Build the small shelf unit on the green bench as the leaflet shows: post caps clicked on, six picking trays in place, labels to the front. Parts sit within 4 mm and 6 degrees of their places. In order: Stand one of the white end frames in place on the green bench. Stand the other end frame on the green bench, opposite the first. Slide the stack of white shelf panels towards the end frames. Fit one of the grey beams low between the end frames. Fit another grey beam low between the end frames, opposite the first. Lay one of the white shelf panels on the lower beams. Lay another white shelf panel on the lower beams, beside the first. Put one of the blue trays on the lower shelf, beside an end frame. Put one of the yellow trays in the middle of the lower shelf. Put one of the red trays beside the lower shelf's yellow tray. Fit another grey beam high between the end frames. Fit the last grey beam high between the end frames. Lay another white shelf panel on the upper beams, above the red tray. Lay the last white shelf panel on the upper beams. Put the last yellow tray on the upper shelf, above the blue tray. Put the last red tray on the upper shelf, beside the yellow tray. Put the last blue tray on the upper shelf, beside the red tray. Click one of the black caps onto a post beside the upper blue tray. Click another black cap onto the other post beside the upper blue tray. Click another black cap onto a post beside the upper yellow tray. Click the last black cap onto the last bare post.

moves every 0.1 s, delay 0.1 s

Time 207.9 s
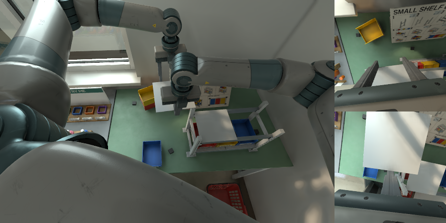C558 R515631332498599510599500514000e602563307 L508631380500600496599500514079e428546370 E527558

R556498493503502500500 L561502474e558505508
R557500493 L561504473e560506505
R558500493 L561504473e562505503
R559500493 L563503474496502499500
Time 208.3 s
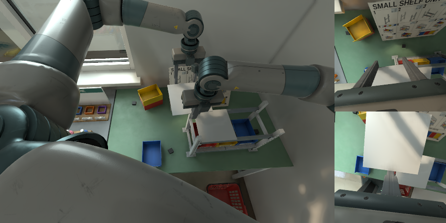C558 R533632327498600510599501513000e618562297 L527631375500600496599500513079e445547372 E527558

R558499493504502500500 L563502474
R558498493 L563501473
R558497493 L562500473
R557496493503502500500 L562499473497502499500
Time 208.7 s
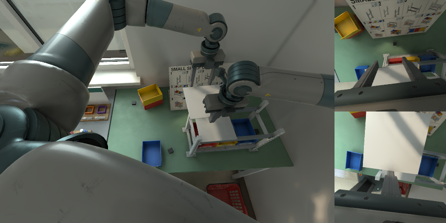C558 R551632323498600510599501512000e633560284 L545631371500600495599500512079e464547371 E527558

R557496493 L562499473
R557496493 L561500474496502499500
R558496493 L561500473496502499500
R557497493504502500500 L562500473496502499500
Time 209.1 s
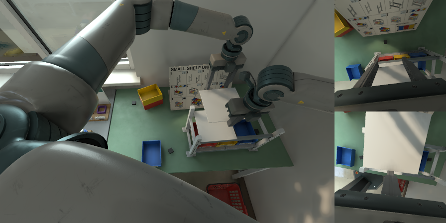C558 R570632318498600509599501511000e645559268 L564631367500600495599500511079e482549366 E527558

R557497493 L561499473
R556499494 L560501474497502499500
R548508496 L551511476497502499500
R538519499 L541523479
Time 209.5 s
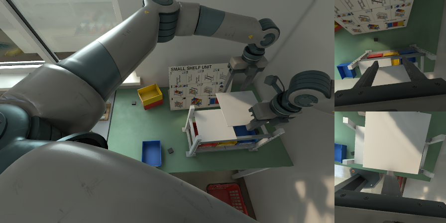C558 R588632314498600509600501509000e654558251 L583632362500600495599501510079e501551358 E527558

R527530502 L529534483
R519536507 L522539487
R516539508 L518542488
R515539509 L517542489
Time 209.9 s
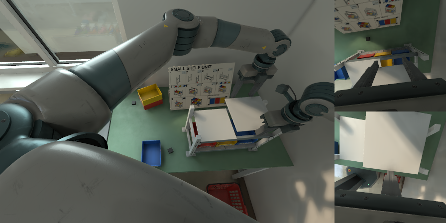C558 R597642312498600509600501509000e655563245 L592642361500600494599501510079e510559352 E527558

R514535508e498516495 L516538488
R512529508e499511496 L514531488
R507517508e498507500 L509520488
hold
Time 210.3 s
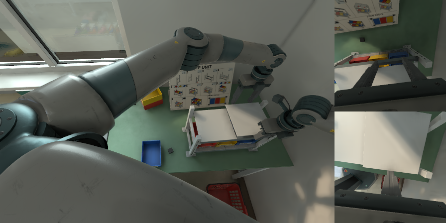C558 R602654312498600509600501509000e655567243 L597654361500600494599501510079e516567345 E527558

hold
hold
hold
L501500488
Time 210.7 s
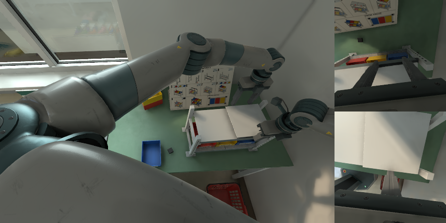C558 R603656313499600509600501509000e655568242 L598656361500600495599500510079e516567345 E527558

hold
hold
R498496508
hold
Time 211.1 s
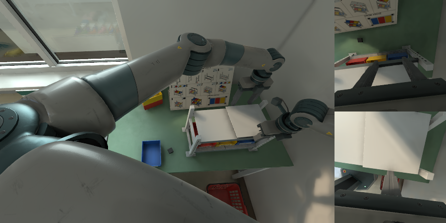C558 R603656313498600510600501509000e655568242 L598656361500600495600500510079e517567345 E527558

R500496509503501500500 L503500489
R504497509 L506501489
R506500509 L509503489497502499500
R506502509 L508505489
R502504508504501499500 L506507488
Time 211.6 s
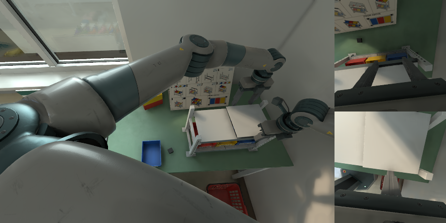C558 R604657313498600509600501509000e656568242 L600657361500600495600500509079e519568342 E527558

R500505508 L503507488
L501506488
hold
hold
